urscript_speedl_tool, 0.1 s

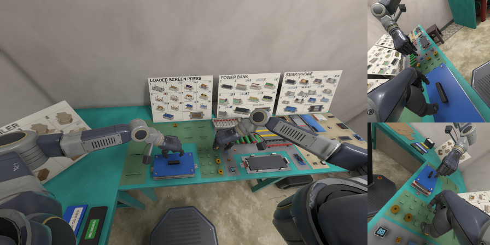R 186 555 303, -1 100 0, -100 -1 -5, 24, tips 15 20 124, 15 74 125, 6 44 75, -10 40 66, -21 38 59. L -49 560 270, -1 100 1, -99 0 -13, 35, tips 15 -12 124, 15 -80 125, 7 -44 74, -10 -40 66, -21 -39 60. Base. Camera 667, 0 76 65, 100 0 0

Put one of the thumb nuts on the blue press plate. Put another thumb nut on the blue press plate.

speedl(in_tool([0.058, -0.003, 0.134, 0.03, 0.02, -0.48]), a=5) # right
rq_move(190) # right
set_thumb([0.000, 0.000, 0.000]) # right
set_index([0.000, 0.000, 0.000]) # right
set_middle([0.000, 0.000, 0.000]) # right
set_ring([0.000, 0.000, 0.000]) # right
set_little([0.000, 0.000, 0.000]) # right
speedl(in_tool([-0.206, -0.032, 0.007, 0.04, 0.01, -0.47]), a=5) # left
rq_move(184) # left
set_thumb([0.000, 0.000, 0.000]) # left
set_index([0.000, 0.000, 0.000]) # left
set_middle([0.000, 0.000, 0.000]) # left
set_ring([0.000, 0.000, 0.000]) # left
set_little([0.000, 0.000, 0.000]) # left
set_base([0.000, 0.000, 0.00])
